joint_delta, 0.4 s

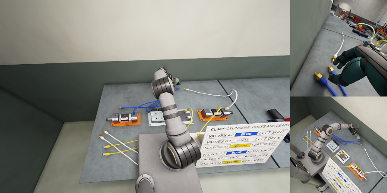R joints -19 57 -28 74 -33 57 142, 592 -143 924, 35 -28 -90, -40 -91 13, 23, tips 13 21 104, 20 57 106, 5 57 105. Torso joints 581. Base. Camera 13 155 1544, 59 -3 -81, -6 -100 0

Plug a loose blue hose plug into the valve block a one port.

R491506492524478455507501t500499500i500500500m500500501 B500500500
